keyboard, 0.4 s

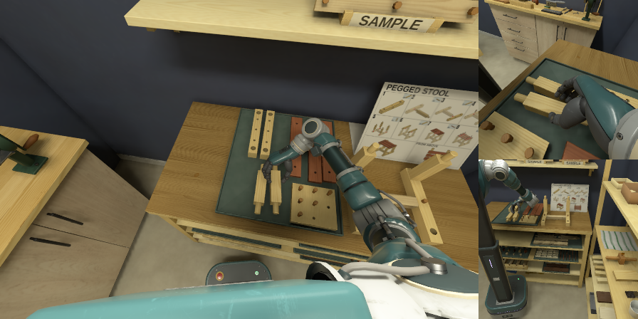R 139 663 308, -3 87 -49, -100 0 8, 36, tips 15 22 124, 21 72 125, 4 74 125, -12 73 121, -27 76 109. Base. Head -4 59. Camera 1584, 0 86 51, 100 0 0

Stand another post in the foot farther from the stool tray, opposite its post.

> a3 z17 thumb 0 -8 0 index 0 8 0 middle 0 6 0 ring -1 6 0 little 0 6 0
